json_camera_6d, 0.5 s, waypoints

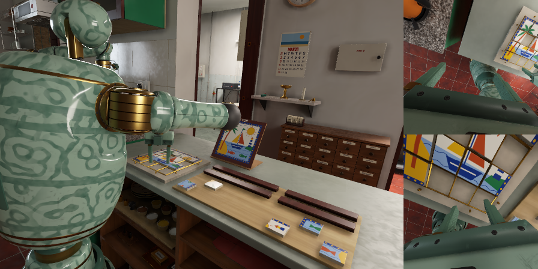R -175 105 940, -5 96 26, 100 5 2, 59. L -460 -190 1077, -5 97 25, 84 18 -50, 110. Base. Camera 413, 6 -97 -26
{"right": {"position": [-0.175, 0.105, 0.940], "rotation": [-0.002, -0.260, 0.966, 0.999, 0.050, 0.015], "gripper": 0.059}, "left": {"position": [-0.460, -0.190, 1.077], "rotation": [0.532, -0.188, 0.826, 0.845, 0.180, -0.504], "gripper": 0.110}, "base": [0.000, 0.000, 0.000]}

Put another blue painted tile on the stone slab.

{"right": {"position": [-0.078, 0.136, 0.851], "rotation": [-0.620, -0.235, 0.748, 0.782, -0.117, 0.612], "gripper": 0.059}, "left": {"position": [-0.460, -0.190, 1.077], "rotation": [0.532, -0.189, 0.825, 0.845, 0.181, -0.503], "gripper": 0.110}, "base": [0.000, 0.000, 0.000]}
